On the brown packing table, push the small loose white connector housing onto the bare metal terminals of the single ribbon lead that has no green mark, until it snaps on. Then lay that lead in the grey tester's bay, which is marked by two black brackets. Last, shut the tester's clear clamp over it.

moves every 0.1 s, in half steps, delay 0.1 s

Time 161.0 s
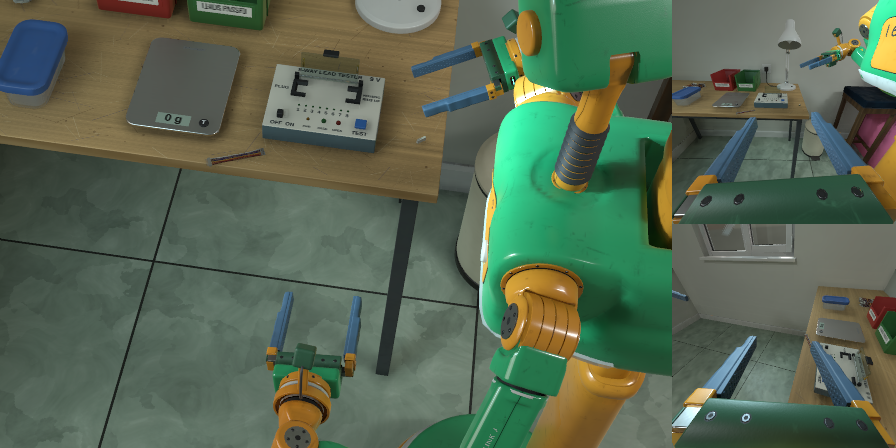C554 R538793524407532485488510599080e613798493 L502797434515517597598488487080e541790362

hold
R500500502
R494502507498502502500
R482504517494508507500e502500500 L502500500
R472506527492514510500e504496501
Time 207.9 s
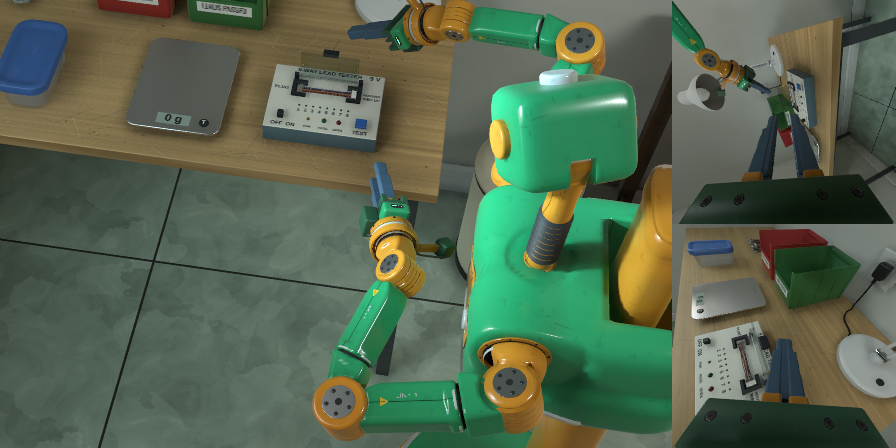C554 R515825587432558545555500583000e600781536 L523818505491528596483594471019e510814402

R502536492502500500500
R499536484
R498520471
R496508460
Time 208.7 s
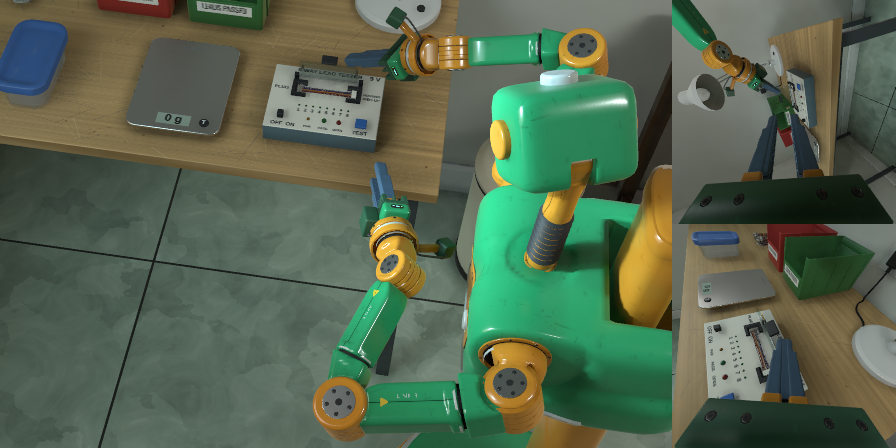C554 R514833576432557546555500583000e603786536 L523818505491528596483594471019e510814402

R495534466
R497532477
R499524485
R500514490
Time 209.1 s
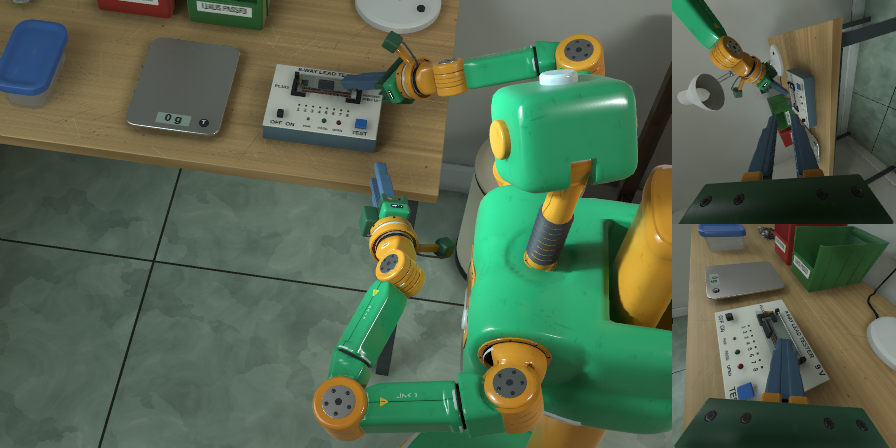C554 R513840570432557545555500583000e602790537 L523818505491528596483594471019e510814402

hold
hold
hold
R502500498
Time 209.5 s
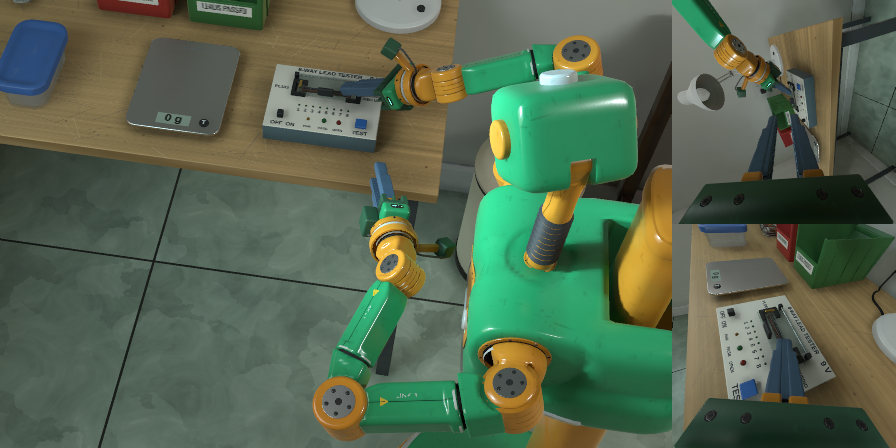C554 R513842569432558545555500584000e602791538 L523818505491528596483594471019e510814402

R502504498
R502506498
R500506498
R500506498
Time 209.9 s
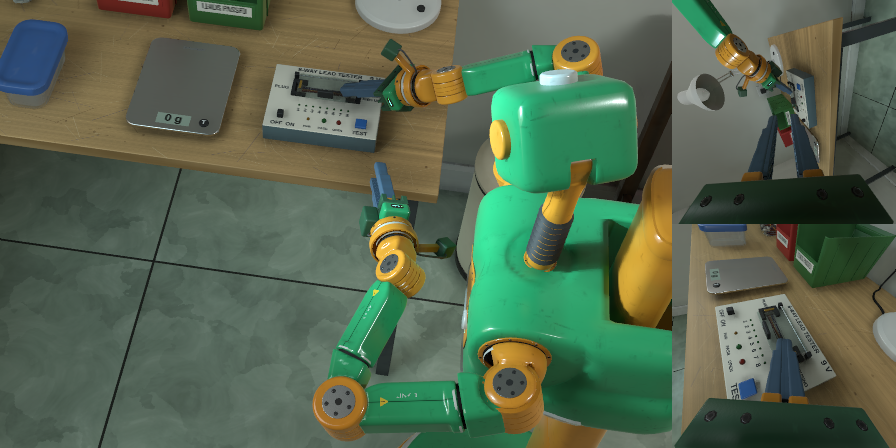C554 R513842569432557545555500584000e602791538 L523818505491528596483594471019e510814402

R502500498
hold
R500500500
hold
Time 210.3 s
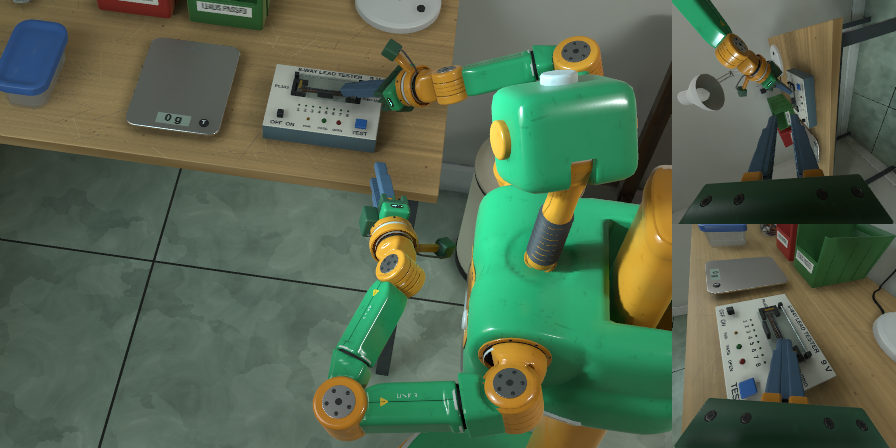C554 R513842569432557545555500584000e602791538 L523818505491528596483594471019e510814402

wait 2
R500496498
R500492498
R500478498
R503462497
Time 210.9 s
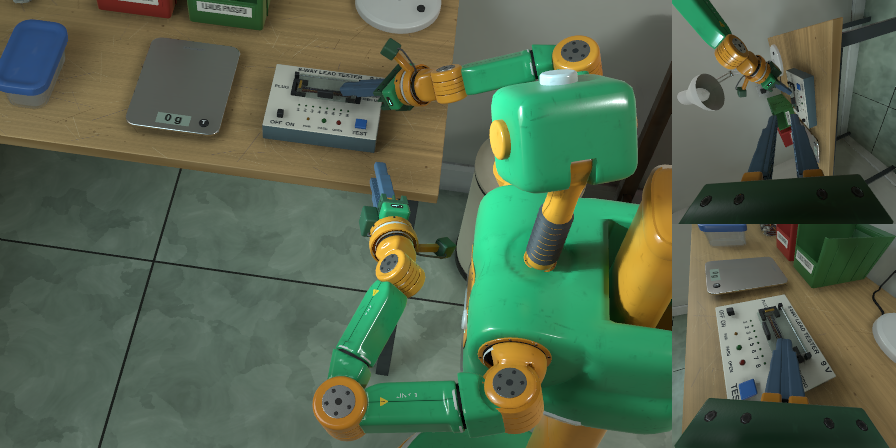C554 R513842569432558545555500584000e602791538 L523818505491528596483594471019e510814402

R502444498
R503432495
R511420478500500502500
R519416459500500502536
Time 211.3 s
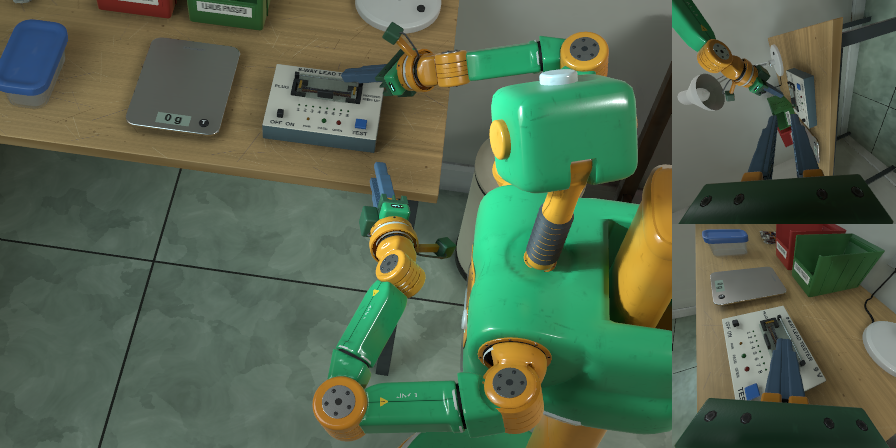C554 R513831569432558545555500583000e604787536 L523818505491528596483594471019e510814402

R519428457
R515446466
R508470481
hold
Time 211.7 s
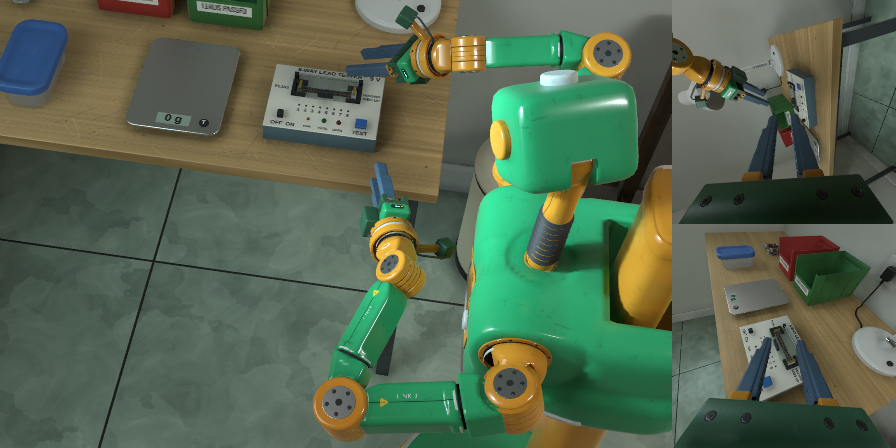C554 R517817561432558545555500583036e608781530 L523818505491528596483594471019e510814402

hold
hold
R503498497
hold
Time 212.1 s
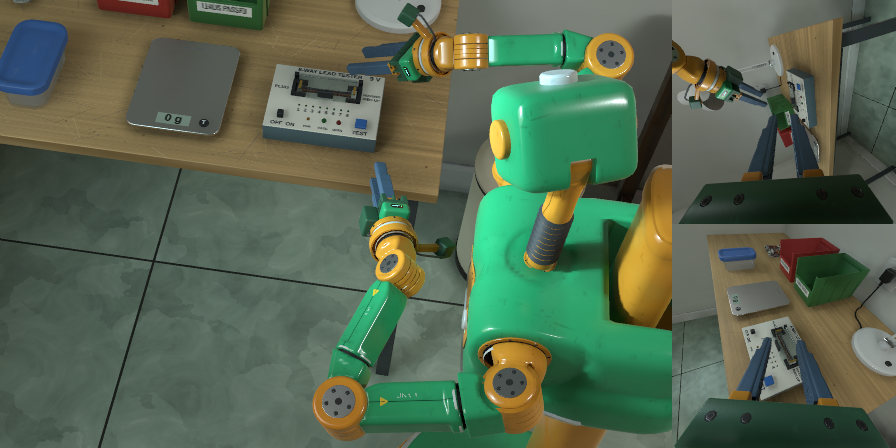C554 R517816561432558545555500583036e609781530 L523818505491528596483594471019e510814402

hold
hold
hold
hold
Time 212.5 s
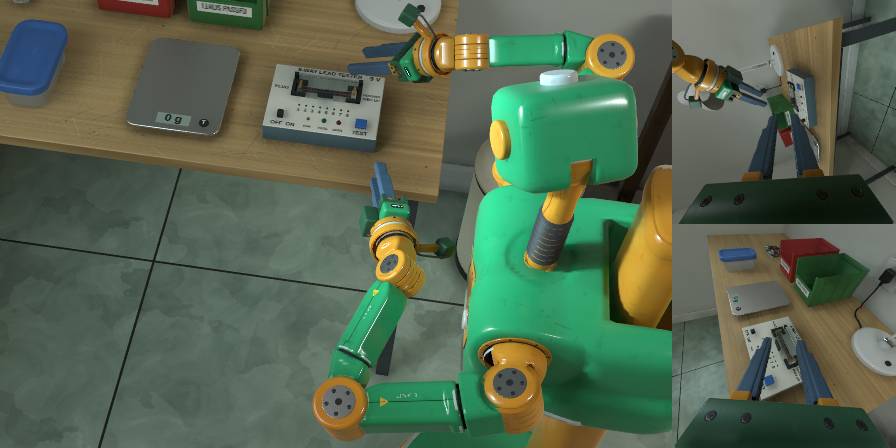C554 R517816560432558545555500583036e609781530 L523818505491528596483594471019e510814402

hold
hold
hold
hold
